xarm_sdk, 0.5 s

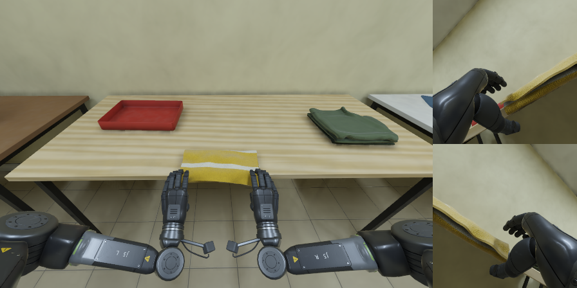R 531 -127 4, 93 1 -36, 36 0 93, 75, tips 15 2 125, 21 92 126, 4 92 125, -13 93 122, -27 91 109. L 529 105 4, 93 1 -36, -36 0 -93, 76, tips 14 -1 125, 21 -92 126, 4 -92 125, -13 -93 122, -28 -94 107. Base. Head 0 29. Camera 172 0 470, 78 0 -62, 0 -100 0
right.set_servo_cartesian([531.2, -127.4, 4.5, 111.1, -0.1, 90.3])
right.set_gripper_position(668)
right.move_thumb(14.8, 1.8, 124.5)
right.move_index(21.2, 92.2, 125.5)
right.move_middle(3.7, 92.3, 125.3)
right.move_ring(-12.5, 92.5, 121.8)
right.move_little(-26.7, 90.7, 108.6)
left.set_servo_cartesian([529.0, 105.3, 4.0, -111.4, 0.2, -89.8])
left.set_gripper_position(672)
left.move_thumb(14.5, -0.9, 124.7)
left.move_index(21.3, -91.9, 125.7)
left.move_middle(3.5, -91.7, 125.2)
left.move_ring(-13.0, -92.5, 121.5)
left.move_little(-27.8, -93.9, 107.4)
base.move(0.0, 0.0, 0.0)
head.move(-0.1, 28.7)

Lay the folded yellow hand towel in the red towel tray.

right.set_servo_cartesian([546.8, -127.2, -4.0, 105.6, 0.0, 90.3])
right.set_gripper_position(598)
right.move_thumb(14.9, 6.7, 124.6)
right.move_index(20.7, 89.8, 125.6)
right.move_middle(4.5, 90.3, 125.3)
right.move_ring(-12.5, 86.2, 121.8)
right.move_little(-27.6, 87.9, 109.6)
left.set_servo_cartesian([546.0, 104.8, -1.7, -105.8, 0.2, -89.8])
left.set_gripper_position(583)
left.move_thumb(15.3, -7.5, 124.8)
left.move_index(21.3, -85.9, 125.7)
left.move_middle(4.4, -85.1, 125.2)
left.move_ring(-12.9, -85.2, 121.5)
left.move_little(-27.8, -87.7, 109.3)
base.move(-0.2, 0.0, 0.0)
head.move(-0.1, 28.6)
